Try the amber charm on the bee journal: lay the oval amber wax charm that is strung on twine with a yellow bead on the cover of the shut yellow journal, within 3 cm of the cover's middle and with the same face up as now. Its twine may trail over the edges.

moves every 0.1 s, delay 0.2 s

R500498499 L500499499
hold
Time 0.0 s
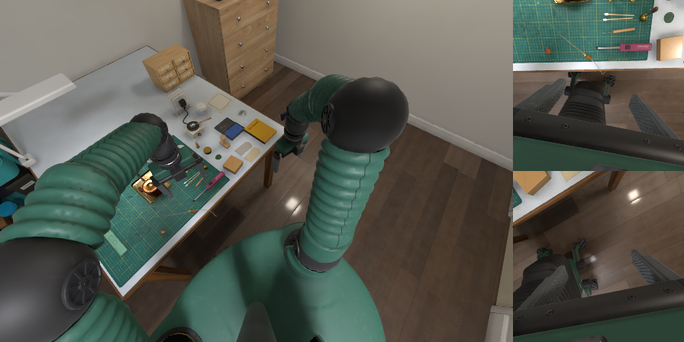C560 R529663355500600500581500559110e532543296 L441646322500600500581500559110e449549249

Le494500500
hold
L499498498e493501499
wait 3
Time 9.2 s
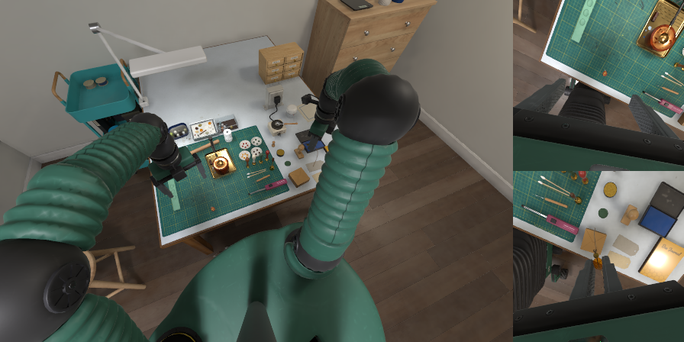C560 R559652369499600499551501586015e541548304 L441646322500600500581500559110e447549249

R547518525501504499500
R544523524501504499500
R541526522501504499500
R534526518502503500500
R526524513502503500500
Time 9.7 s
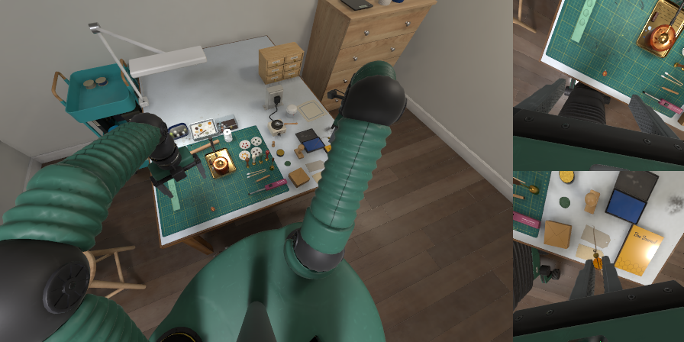C560 R583662382500600499557501582015e552562321 L441646321500600500581500559110e447549248

R514514507
hold
R499498499
hold
hold
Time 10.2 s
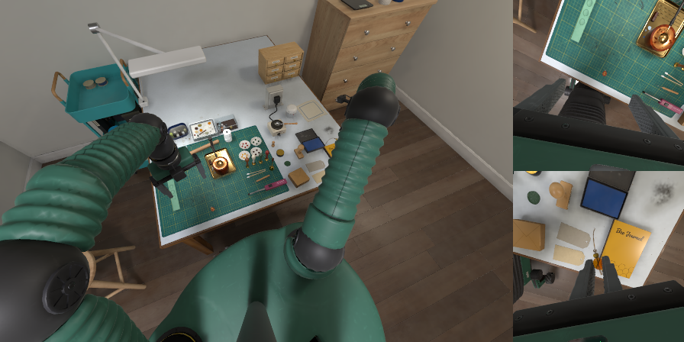C560 R592671387500600500560500580015e557568325 L441646321500600500581500559110e446549248

hold
hold
hold
R507512502
R515527505
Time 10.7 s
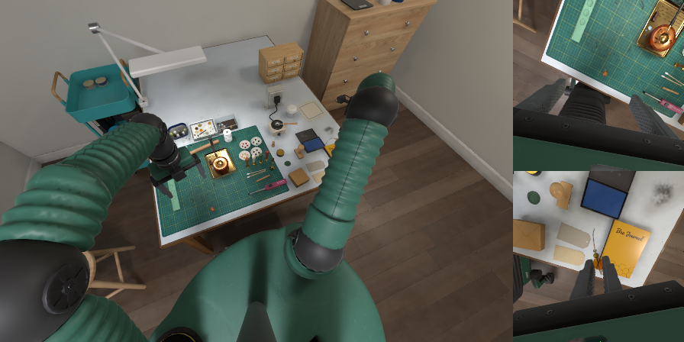C560 R592671387500600500560500580015e557568325 L441646321500600500581500559110e446549248

R520537507500500500500
R522541508
R522542508
R522540507
R519536507501500499500
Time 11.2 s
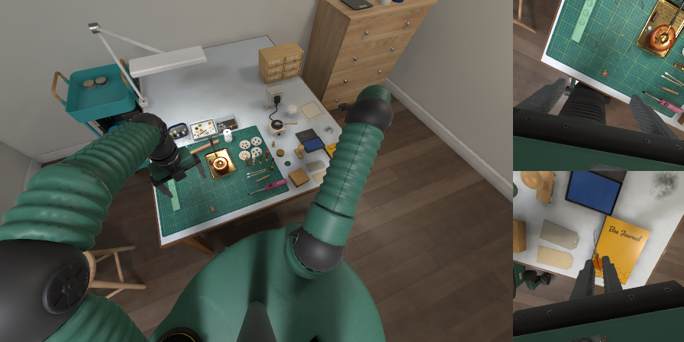C560 R601688391499600499560501580015e565586333 L441646321500600500581500559110e446549248

R515531506
R511524504
R507517501
R502508500
R500501499
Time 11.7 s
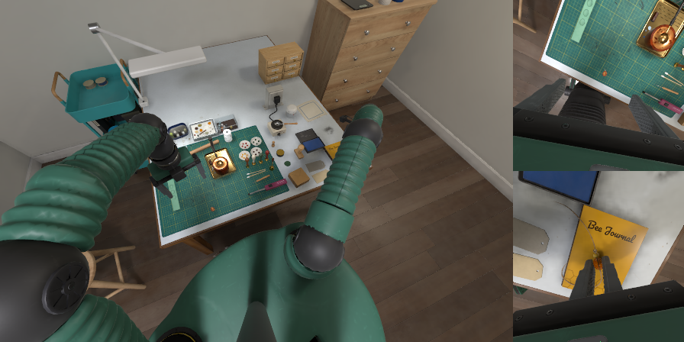C560 R610706394500600499560501580015e571603336 L441646321500600500581500559110e446549248

hold
hold
R500498499500500500519
hold
hold
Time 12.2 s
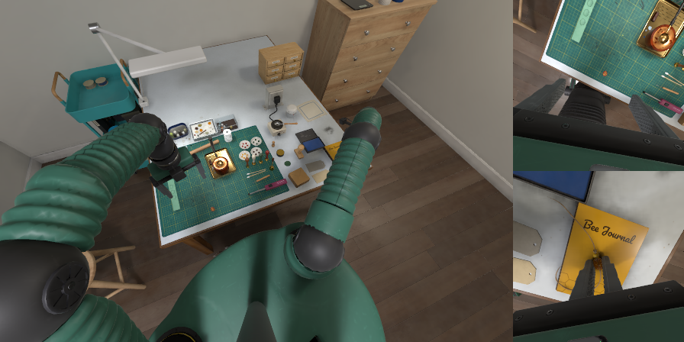C560 R610707395500600500560500580016e571604336 L441646321500600500581500559110e446549248

R499498498
R499496498
R499486498
R499475498500500500526
R499465497
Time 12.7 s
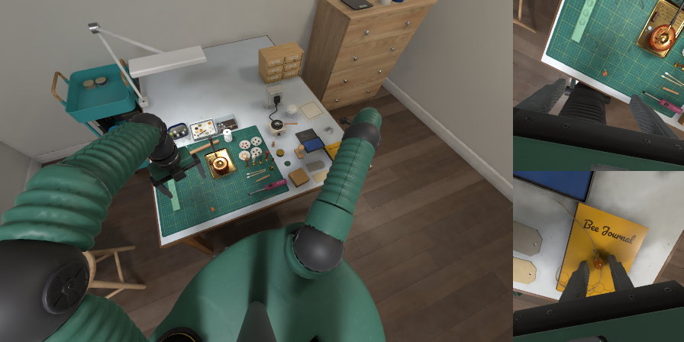C560 R610705394500600500560500580034e571602336 L441646321500600500581500559110e446549248

R498459495
R496458492
R494460489
R493465488
R493471488
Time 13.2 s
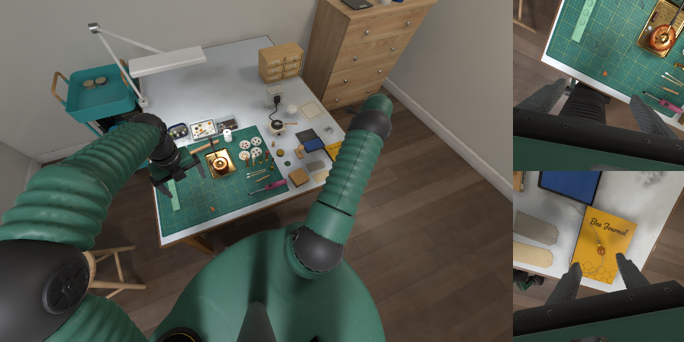C560 R609686392501600500560500580060e568586332 L441646321500600500581500559110e446549248

R496483492
hold
hold
hold
hold
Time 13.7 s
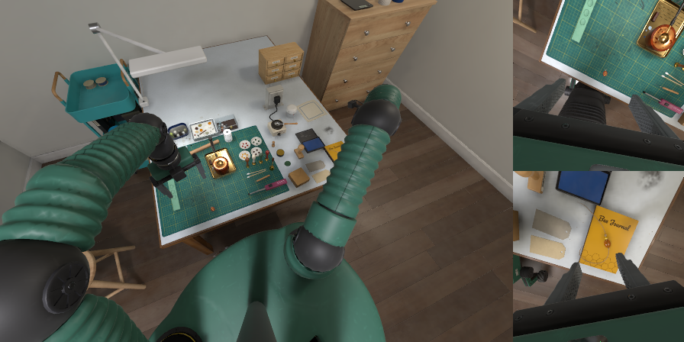C560 R607678389500600500560500580060e566580329 L441646321500600500581500559110e446549248

hold
hold
hold
hold
hold
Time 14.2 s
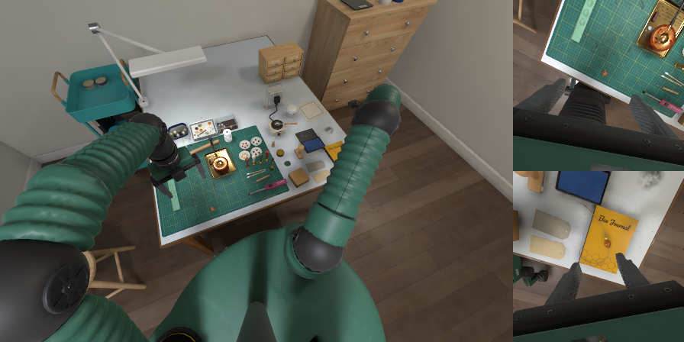C560 R607679389500600499560500580060e566580329 L441646321500600500581500559110e446549248

hold
hold
hold
hold
hold
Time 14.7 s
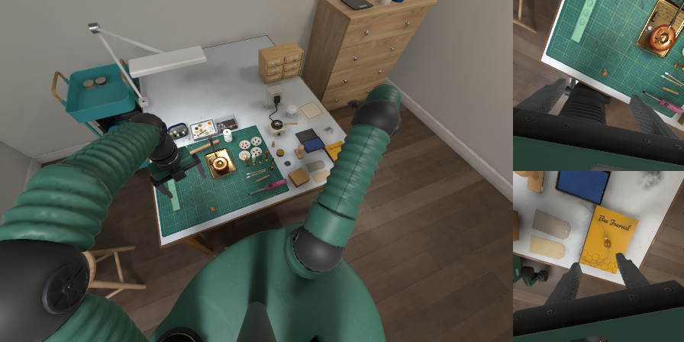C560 R607679389500600499560500580060e566580329 L441646321500600500581500559110e446549248

done
